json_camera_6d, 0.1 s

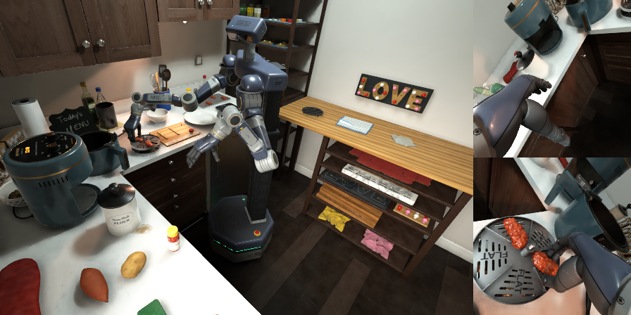R -599 -113 1464, -6 83 55, -23 53 -82, 36, tips 15 20 124, 24 71 125, 7 71 126, -10 43 56, -22 42 51. L -140 14 1049, -5 82 56, 97 -10 23, 96, tips 15 12 123, 21 -106 124, 4 -106 125, -13 -107 122, -28 -104 102. Base. Camera 818, 5 -83 -56
{"right": {"position": [-0.599, -0.113, 1.464], "rotation": [0.971, 0.176, -0.163, -0.233, 0.527, -0.817], "gripper": 0.036, "thumb": [0.015, 0.020, 0.124], "index": [0.024, 0.071, 0.125], "middle": [0.007, 0.071, 0.126], "ring": [-0.010, 0.043, 0.056], "little": [-0.022, 0.042, 0.051]}, "left": {"position": [-0.140, 0.014, 1.049], "rotation": [-0.247, -0.557, 0.793, 0.968, -0.100, 0.231], "gripper": 0.096, "thumb": [0.015, 0.012, 0.123], "index": [0.021, -0.106, 0.124], "middle": [0.004, -0.106, 0.125], "ring": [-0.013, -0.107, 0.122], "little": [-0.028, -0.104, 0.102]}, "base": [0.000, 0.000, 0.000]}

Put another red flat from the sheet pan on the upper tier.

{"right": {"position": [-0.599, -0.121, 1.459], "rotation": [0.971, 0.176, -0.163, -0.233, 0.527, -0.818], "gripper": 0.036, "thumb": [0.015, 0.020, 0.125], "index": [0.024, 0.071, 0.125], "middle": [0.007, 0.071, 0.126], "ring": [-0.010, 0.042, 0.056], "little": [-0.021, 0.041, 0.051]}, "left": {"position": [-0.140, 0.014, 1.049], "rotation": [-0.247, -0.556, 0.794, 0.968, -0.099, 0.232], "gripper": 0.096, "thumb": [0.015, 0.012, 0.123], "index": [0.021, -0.106, 0.124], "middle": [0.004, -0.106, 0.125], "ring": [-0.013, -0.107, 0.122], "little": [-0.028, -0.104, 0.102]}, "base": [0.000, 0.000, 0.000]}
